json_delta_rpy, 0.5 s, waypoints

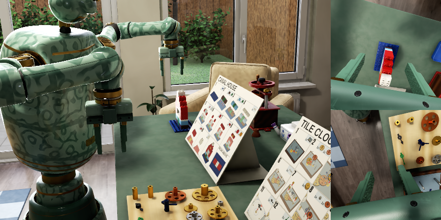R 421 -319 210, -2 0 -100, 86 50 -1, 48. L 280 556 236, 0 0 -100, 88 48 0, 80. Base. Camera 870 -1111 560, -34 90 -27, 94 34 -4

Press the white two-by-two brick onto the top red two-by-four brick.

{"right": {"position": {"x": 0.1, "y": 0.4, "z": -0.4}}, "left": {"position": {"x": -56.1, "y": 65.6, "z": 23.8}, "rotation": {"roll": 0.0, "pitch": 0.4, "yaw": -0.8}}}
